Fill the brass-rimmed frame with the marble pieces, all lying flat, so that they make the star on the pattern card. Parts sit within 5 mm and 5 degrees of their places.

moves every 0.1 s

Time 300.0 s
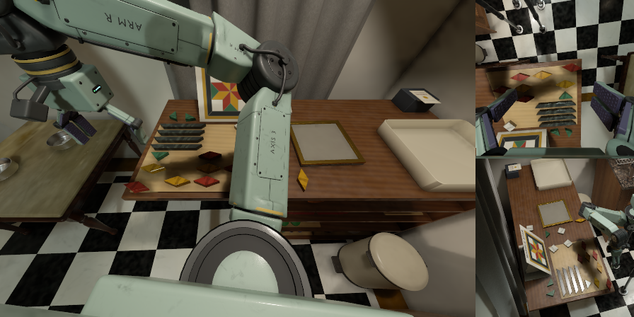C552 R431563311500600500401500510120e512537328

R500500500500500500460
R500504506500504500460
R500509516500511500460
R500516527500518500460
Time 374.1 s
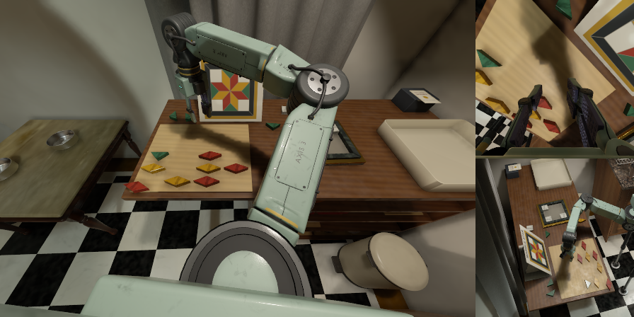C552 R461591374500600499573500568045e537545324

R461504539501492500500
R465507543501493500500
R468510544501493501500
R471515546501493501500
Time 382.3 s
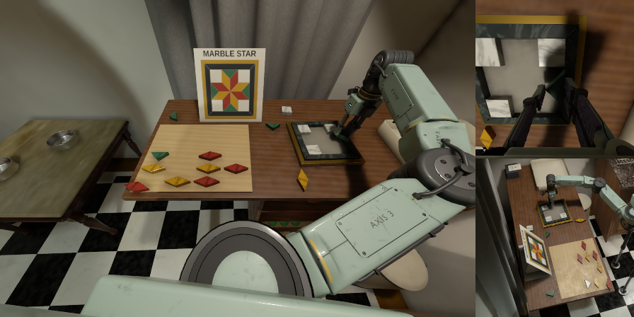C552 R605608368500600500600500504033e582560282

R500505500
R500507500
R500506500
R500506500
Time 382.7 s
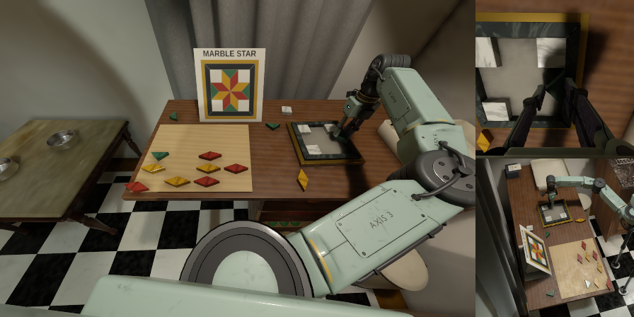C552 R605611368500600500600500504033e582561282

R501506500
R501505500
R501503500
hold
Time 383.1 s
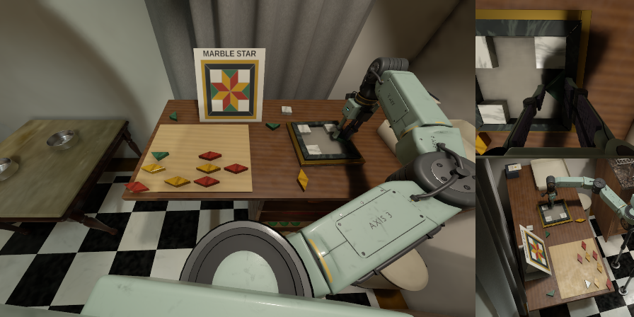C552 R605613368500600500600500504033e582562282

hold
hold
R500500500500500500514
R500500500500500500507
hold
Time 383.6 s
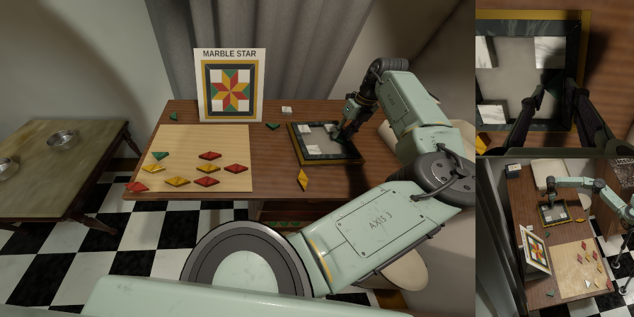C552 R605613368500600500600500504040e582562282

hold
R498494501500497500504
R494484502500492500500
R483479506500485500500
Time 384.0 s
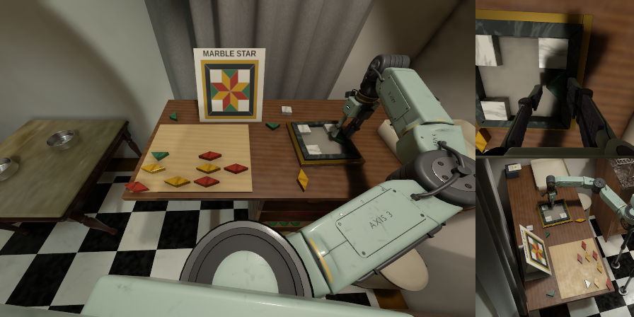C552 R604610369500600500600500510045e582560282

R468482511500478500500
R455487516500472500500
R447493519500468500500
R444498520500467500500
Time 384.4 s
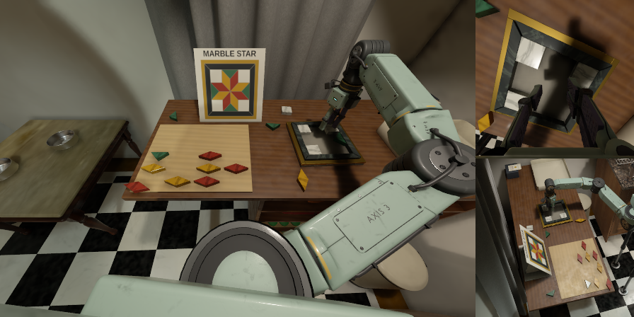C552 R586604375500600500588500547044e579558286

R442500520500467500500
R442500520500467500500
R441499520500466501500
R445500519500468501500
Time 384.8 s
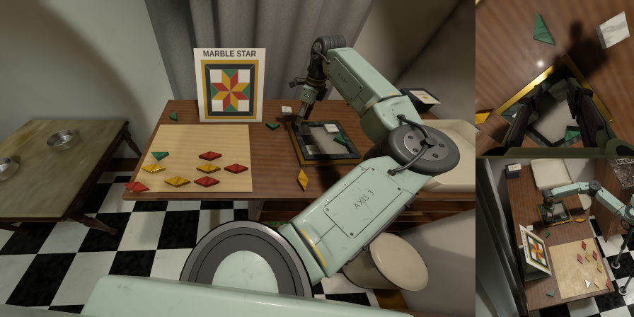C552 R561604384500600500554500584044e574558295

R449501518500470500500
R455505515500474500500e484508524
R465509512500479500500e487509519
R477513508500485501500
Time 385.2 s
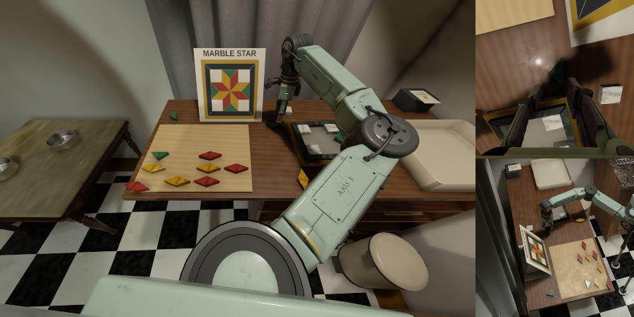C552 R542606390500600500518500598044e567560305

R490512504500492501500
R498510500500497500500
R500507500
hold
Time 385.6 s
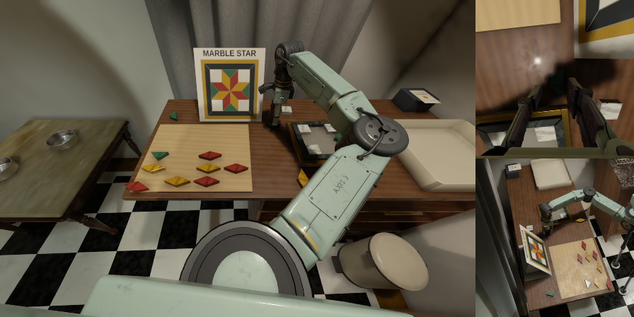C552 R539610391500600500510500599045e567562306

hold
hold
R500507500
R500514500
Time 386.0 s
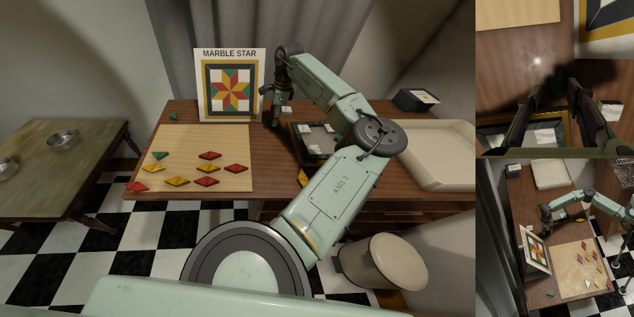C552 R539612391500600500510500599044e567562306

R500517500
R500515500
R500510500
R500505500
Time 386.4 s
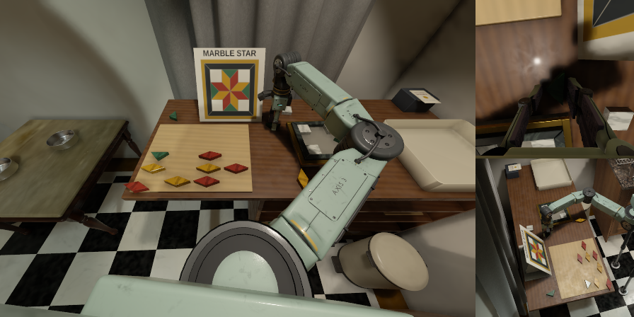C552 R539617391500600500510500599045e568565306

hold
hold
R500500500500500500460
R500500500500500500460
R500500500500500500460
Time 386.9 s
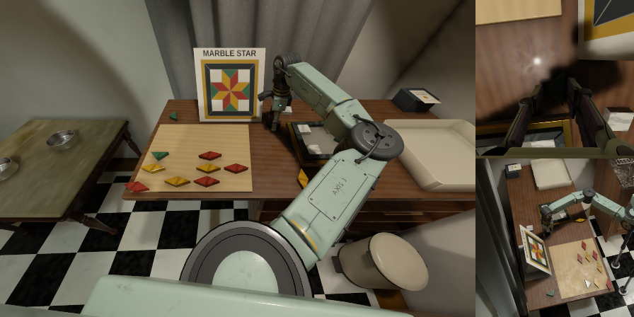C552 R539618391500600500510500599039e568565306

R500500500500500500460
hold
hold
R500499500
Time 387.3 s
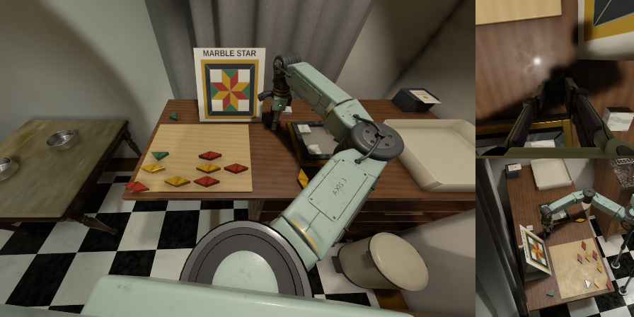C552 R539618391500600500510500599033e568566306

R500493500
R500487500
R500483500
R500483500
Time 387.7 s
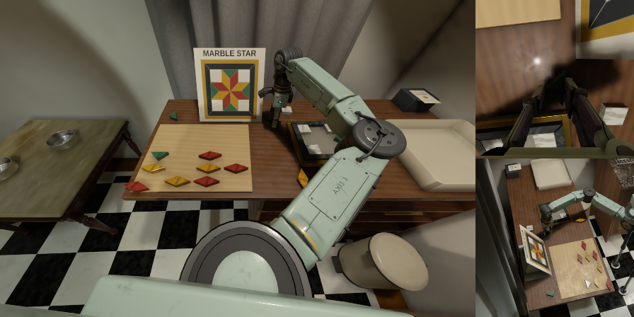C552 R539613391500600500510500599033e567563306

R500487500
R500492500
R500496500
hold
